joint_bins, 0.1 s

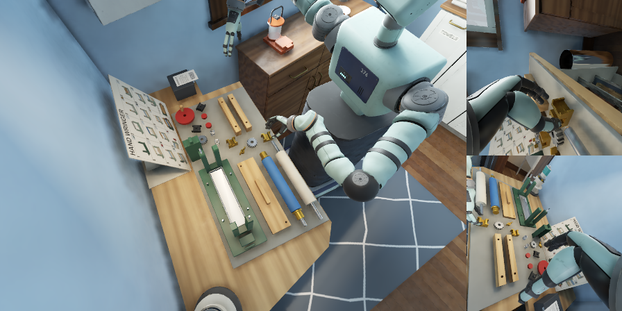R joints 80 103 -48 113 138 -78 17, 450 -309 316, 0 0 -100, 77 64 0, 81, tips 13 -10 103, 18 89 104, 3 90 105. L joints 80 42 -88 126 36 -59 33, 409 -39 51, 62 -6 -79, 9 100 0, 39, tips 13 -13 105, 18 -65 105, 3 -65 105. Torso joints 214. Base. Camera 740 396 875, -14 -43 -89, -91 41 -6

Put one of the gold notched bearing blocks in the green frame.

128 128 128 128 128 128 128 255 128 128 128 128 128 128 128 128 128 125 127 127 126 125 129 127 125 128 128 128 128 128 128 128 128 128 128 128 128 128
